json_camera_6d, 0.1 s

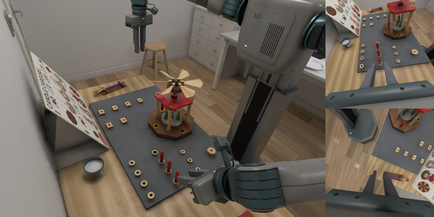R -116 -296 1006, -6 79 61, -68 42 -60, 25. L 71 203 591, -39 24 89, 85 -29 45, 30. Base. Camera 622, 6 -78 -62
{"right": {"position": [-0.116, -0.296, 1.006], "rotation": [0.731, 0.455, -0.509, -0.680, 0.416, -0.604], "gripper": 0.025}, "left": {"position": [0.071, 0.203, 0.591], "rotation": [-0.367, -0.925, 0.095, 0.846, -0.290, 0.447], "gripper": 0.030}, "base": [0.000, 0.000, 0.000]}

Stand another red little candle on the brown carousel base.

{"right": {"position": [-0.119, -0.301, 1.010], "rotation": [0.730, 0.463, -0.503, -0.680, 0.419, -0.601], "gripper": 0.025}, "left": {"position": [0.071, 0.203, 0.591], "rotation": [-0.368, -0.925, 0.097, 0.845, -0.289, 0.449], "gripper": 0.030}, "base": [0.000, 0.000, 0.000]}
